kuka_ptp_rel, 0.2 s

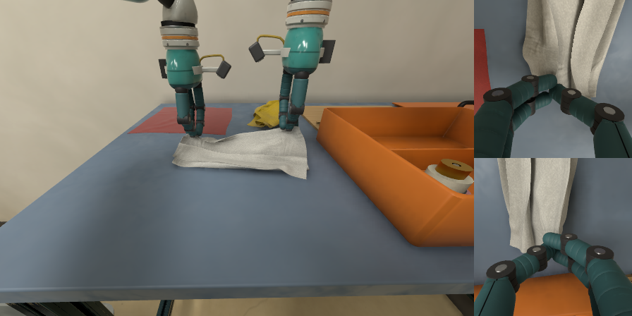R joints 94 43 -81 81 94 -82 63, 523 -102 77, 0 0 -100, 99 -10 0, 0, tips 0 -4 145, 12 -2 144, -12 6 147. L joints 87 35 -71 70 -94 88 -132, 546 94 50, -1 0 -100, -100 7 1, 0, tips 0 4 143, 12 -4 144, -12 -8 146. Torso joints 482. Base. Head 0 32. Camera 198 0 198, 85 0 -53, 0 -100 0

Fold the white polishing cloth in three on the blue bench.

R: PTP_REL {A1 1.07, A2 1.51, A3 0.93, A4 2.89, A5 0.75, A6 -1.31, A7 0.84}
R: SET_thumb({thumb_x 0.0, thumb_y 0.0, thumb_z 1.0})
L: PTP_REL {A1 0.95, A2 2.23, A3 0.90, A4 4.29, A5 0.98, A6 1.51, A7 1.36}
L: GRIP(0.1)
